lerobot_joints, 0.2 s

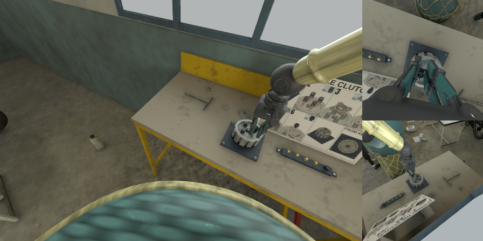R joints 155 24 13 135 -51 -35 70, 523 -224 149, 0 0 -100, 37 93 0, 16. Torso joints 644. Base. Camera 127 11 637, 63 10 -77, 16 -99 0
{"j1.pos": 155.1, "j2.pos": 23.5, "j3.pos": 12.7, "j4.pos": 134.8, "j5.pos": -51.5, "j6.pos": -34.9, "j7.pos": 69.7, "grip.pos": 15, "t1.pos": 643.5, "forward.pos": 0.0, "left.pos": 0.0, "turn_left.pos": 0.0}

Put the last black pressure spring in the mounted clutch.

{"j1.pos": 154.8, "j2.pos": 23.5, "j3.pos": 12.7, "j4.pos": 134.8, "j5.pos": -51.8, "j6.pos": -34.6, "j7.pos": 70.0, "grip.pos": 7, "t1.pos": 644.2, "forward.pos": 0.1, "left.pos": 0.0, "turn_left.pos": 0.0}
